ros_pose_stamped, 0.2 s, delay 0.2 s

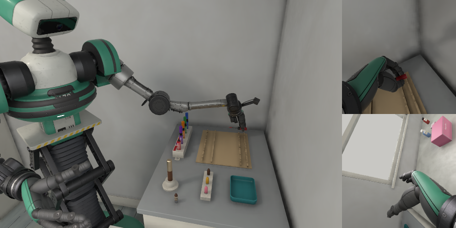R 536 -148 301, 59 79 17, 79 -53 -31, 96, tips 15 -12 123, 21 106 124, 4 106 125, -13 107 122, -28 104 102. L 444 718 53, 23 15 -96, 52 -86 -1, 11, tips 15 -34 124, 24 -59 126, 7 -60 125, -10 -41 58, -21 -41 52. Base. Camera 896 -253 610, -65 64 -42, 72 70 -4
right_pose: {position: {x: 0.5357, y: -0.1479, z: 0.3014}, orientation: {x: -0.613, y: -0.194, z: -0.622, w: 0.446}}
right_gripper: {position: 0.0960}
right_thumb: {thumb_x: 0.0150, thumb_y: -0.0119, thumb_z: 0.1231}
right_index: {index_x: 0.0211, index_y: 0.1056, index_z: 0.1242}
right_middle: {middle_x: 0.0039, middle_y: 0.1062, middle_z: 0.1253}
right_ring: {ring_x: -0.0126, ring_y: 0.1067, ring_z: 0.1216}
right_little: {little_x: -0.0281, little_y: 0.1044, little_z: 0.1022}
left_pose: {position: {x: 0.4442, y: 0.7184, z: 0.0528}, orientation: {x: -0.954, y: -0.264, z: -0.132, w: 0.042}}
left_gripper: {position: 0.0108}
left_thumb: {thumb_x: 0.0150, thumb_y: -0.0340, thumb_z: 0.1243}
left_index: {index_x: 0.0244, index_y: -0.0591, index_z: 0.1258}
left_middle: {middle_x: 0.0065, middle_y: -0.0604, middle_z: 0.1248}
left_ring: {ring_x: -0.0097, ring_y: -0.0411, ring_z: 0.0577}
left_little: {little_x: -0.0214, little_y: -0.0407, little_z: 0.0523}
base: {forward: 0.0000, left: 0.0000, turn_left: 0.000}

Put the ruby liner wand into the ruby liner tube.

right_pose: {position: {x: 0.5355, y: -0.1483, z: 0.3014}, orientation: {x: -0.613, y: -0.194, z: -0.623, w: 0.446}}
left_pose: {position: {x: 0.4284, y: 0.6798, z: 0.1183}, orientation: {x: -0.914, y: -0.283, z: -0.263, w: 0.124}}
left_gripper: {position: 0.0000}
left_thumb: {thumb_x: 0.0170, thumb_y: -0.0510, thumb_z: 0.1183}
left_index: {index_x: 0.0224, index_y: -0.0501, index_z: 0.1228}
left_middle: {middle_x: 0.0055, middle_y: -0.0534, middle_z: 0.1218}
left_ring: {ring_x: -0.0106, ring_y: -0.0424, ring_z: 0.0558}
left_little: {little_x: -0.0213, little_y: -0.0415, little_z: 0.0512}
